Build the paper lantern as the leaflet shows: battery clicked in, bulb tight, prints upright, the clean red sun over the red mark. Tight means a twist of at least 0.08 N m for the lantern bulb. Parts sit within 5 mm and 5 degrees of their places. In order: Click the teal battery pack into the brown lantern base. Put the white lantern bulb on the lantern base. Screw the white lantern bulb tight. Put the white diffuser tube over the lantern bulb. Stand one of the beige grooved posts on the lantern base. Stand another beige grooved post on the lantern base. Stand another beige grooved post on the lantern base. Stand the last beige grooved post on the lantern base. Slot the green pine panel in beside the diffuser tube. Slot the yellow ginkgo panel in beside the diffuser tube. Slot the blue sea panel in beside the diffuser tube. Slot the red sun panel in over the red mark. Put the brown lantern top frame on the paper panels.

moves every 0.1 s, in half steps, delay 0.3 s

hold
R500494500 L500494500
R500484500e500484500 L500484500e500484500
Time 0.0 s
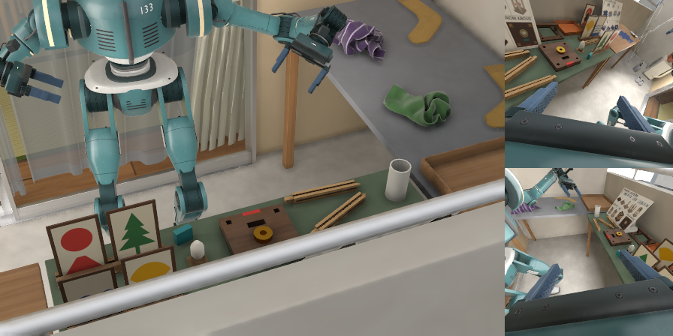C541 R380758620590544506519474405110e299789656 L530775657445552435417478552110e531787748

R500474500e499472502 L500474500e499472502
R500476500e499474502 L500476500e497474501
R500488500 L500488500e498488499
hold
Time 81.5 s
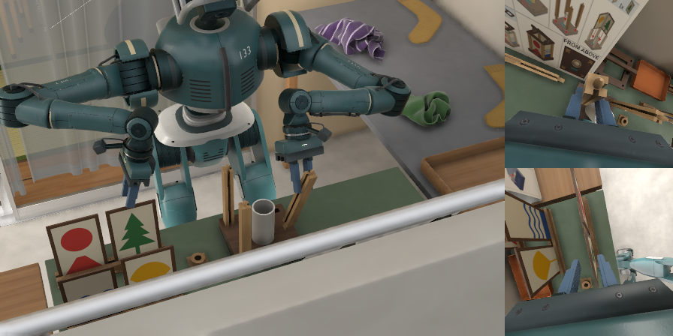C541 R429788551476596487463504593032e368734573 L533789560512586451414484451023e592761620

L496514494492514482500e496492494
L499510497495508492500
hold
L500500500500500500500
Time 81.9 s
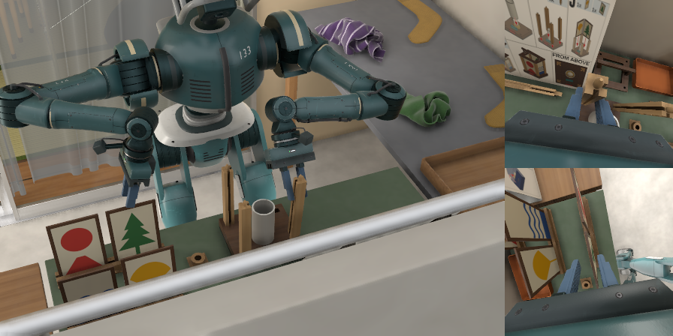C541 R429788551476596487463504593032e368734573 L530792556520578441406497465023e588761616

L500500500
hold
hold
L500502500
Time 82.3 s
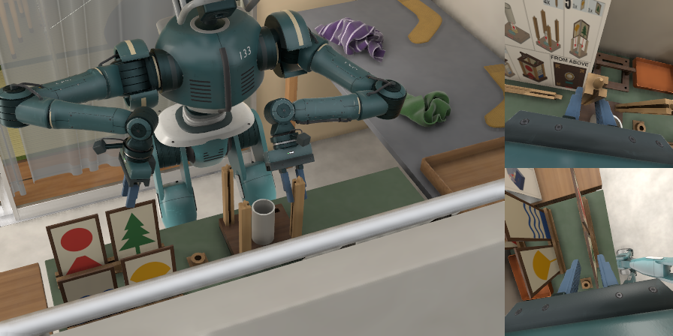C541 R429788551476596487463504593032e368734573 L530793556520577439406499467023e588760616

L500506500
L501508498
L503510499
L503510499
L500510500
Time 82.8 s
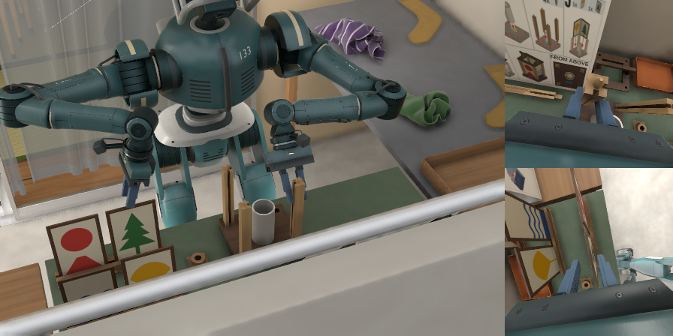C541 R429788551476596487463504593032e368734573 L530794556520577439406499467023e588760616

L500510500
L500510500
L500510500
L500510500
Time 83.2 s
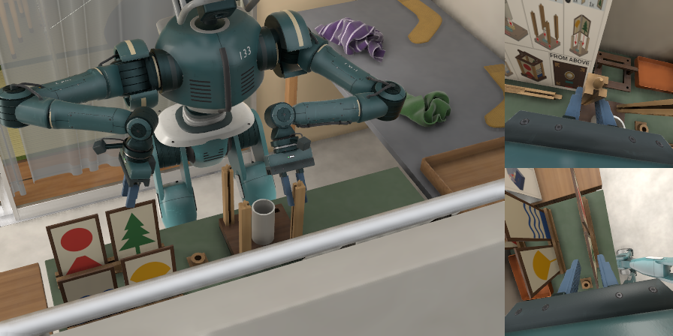C541 R429788551476596487463504593032e368734573 L530796556520577439406499467023e589761616

L500510500
L500510500
L500510500
L500510500
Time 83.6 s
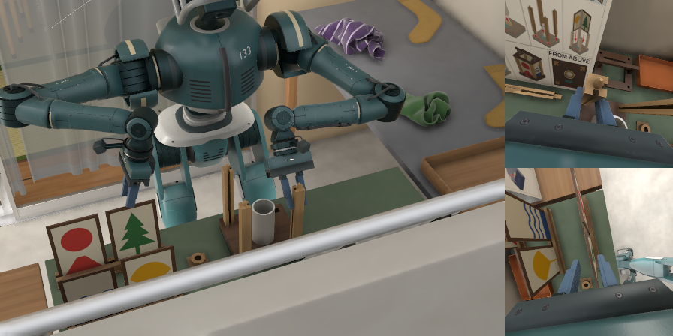C541 R429788551476596487463504593032e368734573 L530798555520577439406499467023e589763616

L500510500
L500510500
L500506500
L500502500
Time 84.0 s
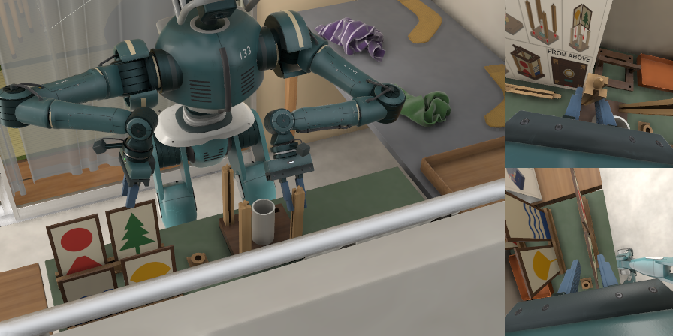C541 R429788551476596487463504593032e368734573 L530801555520577439406499467023e588764617

hold
hold
L500502500500500500519
hold
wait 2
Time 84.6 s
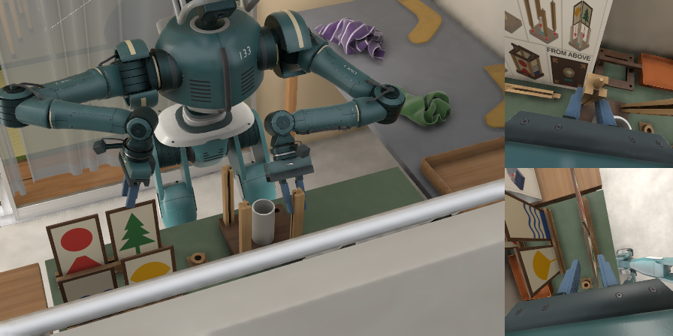C541 R429788551476596487463504593032e368734573 L530802556521577439406499467023e588765617

hold
hold
L496480511500502500500
L490444531502506501500
L492430544504514501504
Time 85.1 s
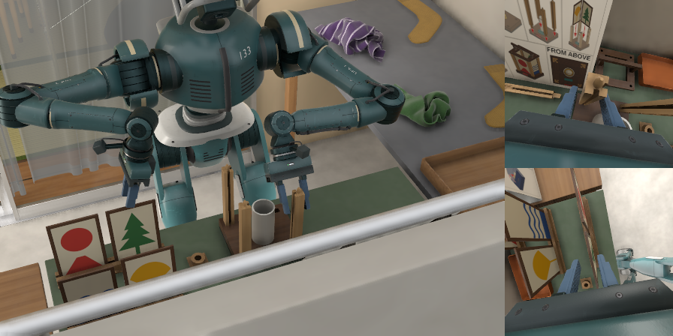C541 R429788551476596487463504593032e368734573 L530802556521577439406499467042e588765617

L499446542505524504500
L510470536506532507500
L522488528505536508500
L531502520503536510500
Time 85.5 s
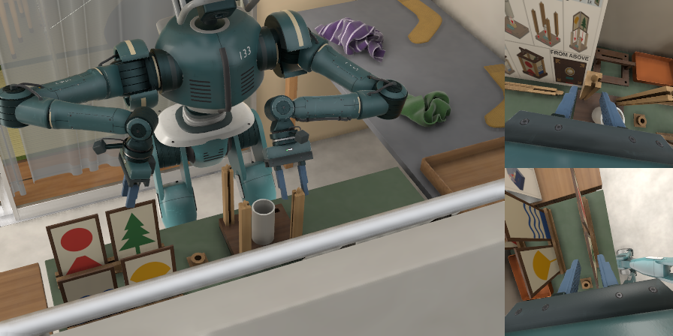C541 R429788551476596487463504593032e368734573 L529792561517578439404499472045e590760618

L538510517501534509500
L544516513498534510500
L550522509496534509500
L555526506495534509500e520490604
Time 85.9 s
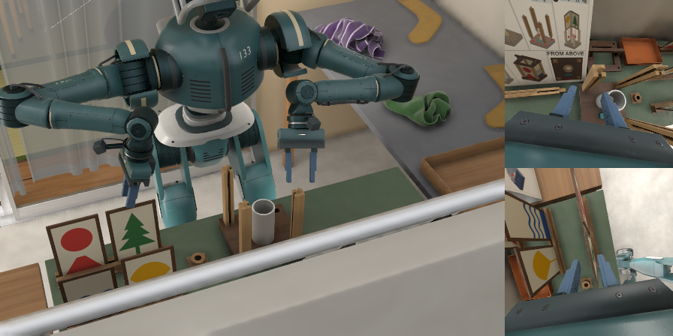C541 R429788551476596487463504593032e368734573 L533788567496580440400494498046e601759634

L558528505492534510500
L561530504492532510500
L562532505492532510500
L565536504490534509500
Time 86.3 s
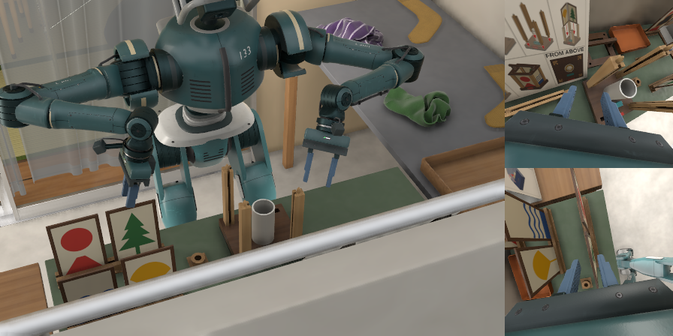C541 R429788551476596487463504593032e368734573 L544793570476577441404488523046e607758658

L567538504489534506500
L569538505487532506500
L565538508484532507500
L565542510484534507500
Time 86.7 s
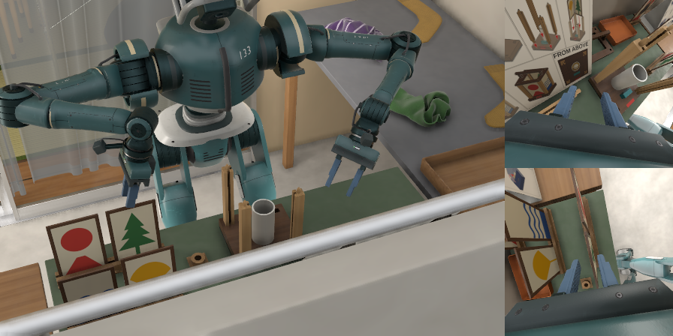C541 R429788551476596487463504593032e368734573 L558800571456571445413483547046e607757672

L563544509485534505500
L558544510485532505500
L553546512483532504500
L546550513484532502500
